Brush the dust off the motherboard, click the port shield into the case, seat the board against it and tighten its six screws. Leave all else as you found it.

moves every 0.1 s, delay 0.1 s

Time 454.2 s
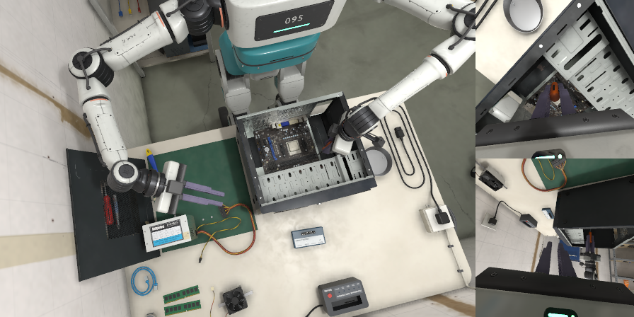C577 R488696270584553484518500598016e405660351 L579739320494600499463497407020e633635362

L505502498500509499500
L502502501500509500500
L497502506499509499500
L498502503499509498500
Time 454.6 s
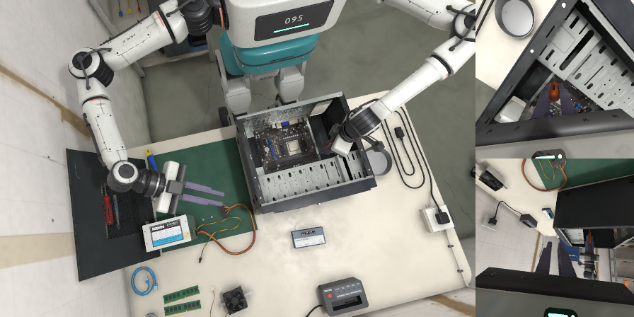C577 R488696270584553484518500598016e405660351 L579739319494600499450496413020e634635362

L502502495500509499500
L503502498501509500500
L501502506500510500500
L499502504499510499500
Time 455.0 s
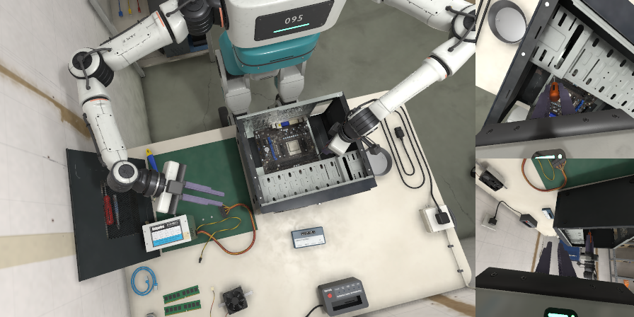C577 R488696270584553484518500598016e405660351 L579739319494600499439496421020e635636362

L498502497500509499500e493500495
L500502498501509500500
L504502504500509500500
L501502504499510500500
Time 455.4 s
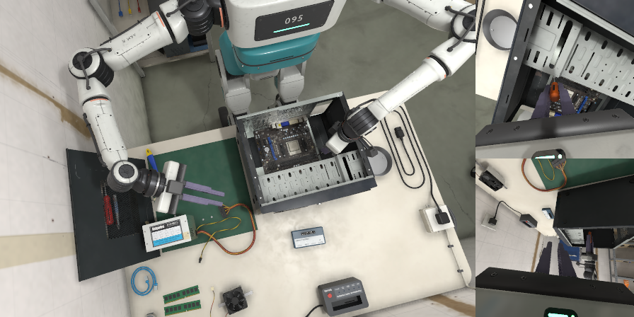C577 R488696270584553485518500598016e405660351 L579739319495600499428495430020e634636362

L496502499500510499500
L499502499501509499500
L505502501500509500500
L505502502499509501500
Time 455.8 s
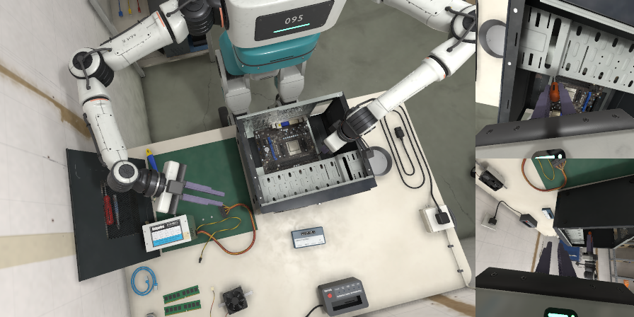C577 R488696270584553484518500598016e405660351 L579739319495600499419496441020e635637362

L501502501500509499500
L498502500500506498500
hold
hold
